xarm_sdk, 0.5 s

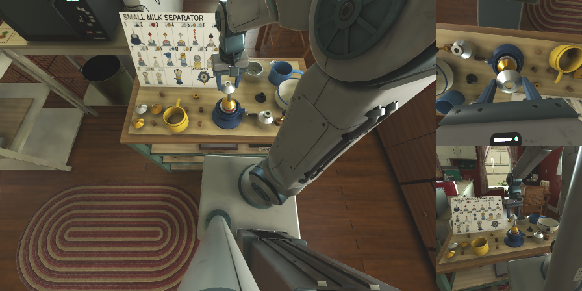R 398 139 218, 0 0 -100, -22 98 0, 56. Base. Head 3 69. Camera -21 152 678, 36 2 -93, 5 -100 0
arm.set_servo_cartesian([398.2, 138.5, 218.3, -179.9, 0.1, -167.5])
arm.set_gripper_position(432)
base.move(0.0, 0.0, 0.0)
head.move(3.0, 68.8)

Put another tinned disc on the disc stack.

arm.set_servo_cartesian([395.5, 130.0, 214.1, -180.0, -0.3, -167.9])
arm.set_gripper_position(398)
